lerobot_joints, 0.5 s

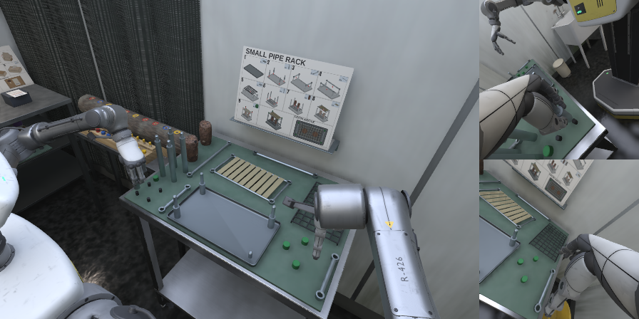R joints 40 107 -26 108 -84 64 -155, 519 -431 206, 0 0 -100, 100 0 0, 104, tips 9 -10 133, 25 112 135, 7 113 135, -11 113 131. L joints 49 70 -30 123 117 -81 -42, 490 225 87, 0 0 -100, 24 97 0, 15, tips 16 -34 134, 26 -65 136, 7 -65 135, -11 -45 62. Torso joints 661. Base. Camera 40 -458 745, 70 39 -60, 52 -85 4
{"right_j1.pos": 40.3, "right_j2.pos": 106.7, "right_j3.pos": -25.8, "right_j4.pos": 108.4, "right_j5.pos": -84.1, "right_j6.pos": 63.7, "right_j7.pos": -155.2, "right_grip.pos": 100, "right_thumb_x.pos": 8.8, "right_thumb_y.pos": -10.0, "right_thumb_z.pos": 133.1, "right_index_x.pos": 24.9, "right_index_y.pos": 112.2, "right_index_z.pos": 134.9, "right_middle_x.pos": 6.5, "right_middle_y.pos": 112.7, "right_middle_z.pos": 135.3, "right_ring_x.pos": -11.4, "right_ring_y.pos": 113.1, "right_ring_z.pos": 131.4, "left_j1.pos": 49.4, "left_j2.pos": 69.6, "left_j3.pos": -29.9, "left_j4.pos": 123.2, "left_j5.pos": 117.3, "left_j6.pos": -81.4, "left_j7.pos": -41.6, "left_grip.pos": 14, "left_thumb_x.pos": 15.9, "left_thumb_y.pos": -34.3, "left_thumb_z.pos": 133.9, "left_index_x.pos": 25.8, "left_index_y.pos": -65.3, "left_index_z.pos": 135.8, "left_middle_x.pos": 6.6, "left_middle_y.pos": -65.1, "left_middle_z.pos": 134.8, "left_ring_x.pos": -10.7, "left_ring_y.pos": -44.9, "left_ring_z.pos": 61.5, "t1.pos": 660.9, "forward.pos": 0.0, "left.pos": 0.0, "turn_left.pos": 0.0}

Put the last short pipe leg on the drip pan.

{"right_j1.pos": 40.6, "right_j2.pos": 106.7, "right_j3.pos": -25.7, "right_j4.pos": 108.2, "right_j5.pos": -83.9, "right_j6.pos": 63.9, "right_j7.pos": -155.3, "right_grip.pos": 100, "right_thumb_x.pos": 8.8, "right_thumb_y.pos": -9.9, "right_thumb_z.pos": 133.1, "right_index_x.pos": 24.9, "right_index_y.pos": 112.2, "right_index_z.pos": 134.9, "right_middle_x.pos": 6.5, "right_middle_y.pos": 112.7, "right_middle_z.pos": 135.4, "right_ring_x.pos": -11.4, "right_ring_y.pos": 113.1, "right_ring_z.pos": 131.4, "left_j1.pos": 62.2, "left_j2.pos": 57.6, "left_j3.pos": -36.9, "left_j4.pos": 119.5, "left_j5.pos": 112.7, "left_j6.pos": -81.5, "left_j7.pos": -30.5, "left_grip.pos": 0, "left_thumb_x.pos": 15.9, "left_thumb_y.pos": -47.3, "left_thumb_z.pos": 129.9, "left_index_x.pos": 24.7, "left_index_y.pos": -58.4, "left_index_z.pos": 133.3, "left_middle_x.pos": 6.6, "left_middle_y.pos": -59.1, "left_middle_z.pos": 132.8, "left_ring_x.pos": -10.7, "left_ring_y.pos": -47.1, "left_ring_z.pos": 60.1, "t1.pos": 658.5, "forward.pos": 0.0, "left.pos": 0.0, "turn_left.pos": 0.0}
